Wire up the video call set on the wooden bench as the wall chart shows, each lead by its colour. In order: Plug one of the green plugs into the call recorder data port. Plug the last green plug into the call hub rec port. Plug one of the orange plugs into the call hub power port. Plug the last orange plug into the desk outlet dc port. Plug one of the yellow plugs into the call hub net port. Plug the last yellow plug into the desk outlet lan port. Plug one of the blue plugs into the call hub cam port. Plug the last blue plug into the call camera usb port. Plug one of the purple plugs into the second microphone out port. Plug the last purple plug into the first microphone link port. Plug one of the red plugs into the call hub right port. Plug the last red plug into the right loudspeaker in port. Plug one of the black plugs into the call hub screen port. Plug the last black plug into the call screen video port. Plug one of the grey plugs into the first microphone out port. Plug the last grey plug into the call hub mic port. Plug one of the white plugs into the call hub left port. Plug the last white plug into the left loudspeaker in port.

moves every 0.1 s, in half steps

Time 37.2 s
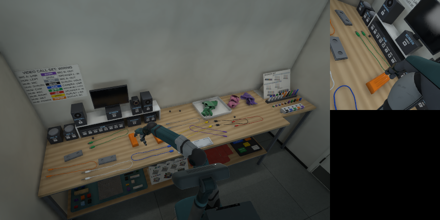C541 R462764469500600499428500570096t515488623i521606624m504606625e550704391

hold
Rm500498500
Ri498500500m500481499
Ri496500500m500456485
Ri495500500m501445462
Rm502459456
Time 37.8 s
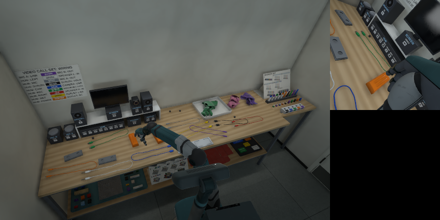C541 R462764469500600499428500570080t515488623i518606624m504561609e550704391

Ri498500500m502482469
Rm501496487
Rm500499494
Rt500501500i499499500m500500495
R523502507500504500500t500511501i499489501
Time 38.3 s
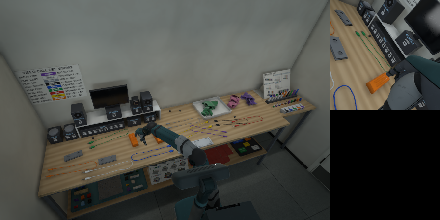C541 R462764470500600499429500570070t515489623i515604624m506543575e550704391

R557506518500508500500t500514501
R587506525502512500500t500515501i500486501
R600508529502514498500t500513500i501487500
R604510531502516498500t500513500i501487500
R606510532502518498500t500513500i500488500
